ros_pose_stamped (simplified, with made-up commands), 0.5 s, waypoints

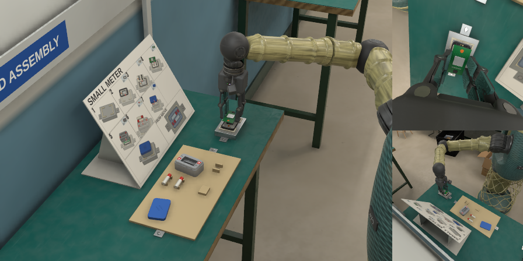R 472 -612 864, 1 0 -100, 91 -41 1, 35. Camera 613 988 1936, -1 -81 -58, -100 3 -1
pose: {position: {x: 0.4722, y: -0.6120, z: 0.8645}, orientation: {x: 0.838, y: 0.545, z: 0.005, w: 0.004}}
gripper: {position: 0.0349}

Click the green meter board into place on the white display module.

pose: {position: {x: 0.4719, y: -0.6119, z: 0.8617}, orientation: {x: 0.840, y: 0.542, z: 0.003, w: 0.000}}
gripper: {position: 0.0248}
